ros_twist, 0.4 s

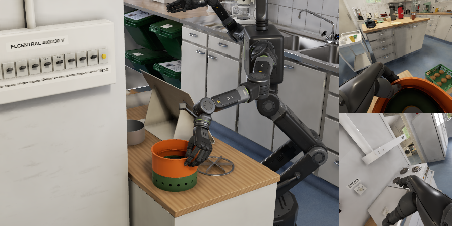R 447 -350 1263, 60 73 -33, 78 -62 5, 96, tips 15 -12 123, 21 106 124, 4 106 125, -13 107 122, -28 104 102. L 386 875 917, 46 22 -86, 41 -91 -1, 0, tips 18 -42 124, 24 -54 126, 5 -52 125, -12 -47 122, -28 -49 109. Base. Camera 416 2567 1782, 2 -93 -37, -100 -2 1

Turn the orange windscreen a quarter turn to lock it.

right_twist: {linear: {x: 0.000, y: 0.000, z: 0.000}, angular: {x: 0.00, y: 0.00, z: 0.00}}
right_gripper: {position: 0.096}
right_thumb: {thumb_x: 0.000, thumb_y: 0.000, thumb_z: 0.000}
right_index: {index_x: 0.000, index_y: 0.000, index_z: 0.000}
right_middle: {middle_x: 0.000, middle_y: 0.000, middle_z: 0.000}
right_ring: {ring_x: 0.000, ring_y: 0.000, ring_z: 0.000}
right_little: {little_x: 0.000, little_y: 0.000, little_z: 0.000}
left_twist: {linear: {x: 0.024, y: 0.012, z: -0.007}, angular: {x: 0.00, y: 0.00, z: -0.32}}
left_gripper: {position: 0.000}
left_thumb: {thumb_x: 0.000, thumb_y: 0.000, thumb_z: 0.000}
left_index: {index_x: 0.000, index_y: 0.000, index_z: 0.000}
left_middle: {middle_x: 0.000, middle_y: 0.000, middle_z: 0.000}
left_ring: {ring_x: 0.000, ring_y: 0.000, ring_z: 0.000}
left_little: {little_x: 0.000, little_y: 0.000, little_z: 0.000}
cmd_vel: {linear: {x: 0.000, y: 0.000}, angular: {z: 0.000}}
